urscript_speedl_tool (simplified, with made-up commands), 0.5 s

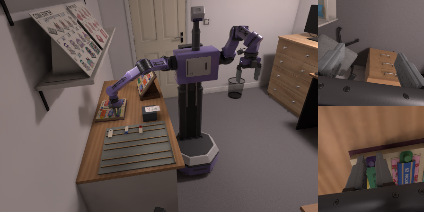R -397 835 1332, 1 100 0, -100 1 -6, 20. L 461 474 1042, 0 100 0, 99 0 13, 94. Base. Camera 884, -4 51 86, 100 8 0

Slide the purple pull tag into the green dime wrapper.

right: speedl(in_tool([-0.063, -0.001, 0.005, 0.00, 0.00, 0.00]), a=5)
right: rq_move(200)
left: speedl(in_tool([0.000, 0.000, 0.000, 0.00, 0.00, 0.00]), a=5)
left: rq_move(0)
set_base([0.000, 0.000, 0.000])
